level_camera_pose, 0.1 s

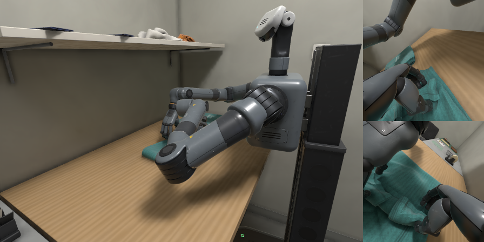R -55 400 998, 7 99 10, -53 12 -84, 42, tips 17 18 124, 26 76 125, 6 76 125, -15 76 121. L 84 399 919, 2 100 2, -53 3 -85, 42, tips 17 -17 123, 26 -76 124, 6 -76 125, -15 -76 121. Base. Camera 1251, -1 31 95, 100 3 0
R486600499507599510447512416042t500500500i500500500m500500500r500500500 L521600480502600502447503415042t500500500i500500500m500500500r500500500 B500500500

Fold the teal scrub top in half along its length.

R485599498508599512448514416042t500500499 L520599479502600501447502415042i500499500m500500499
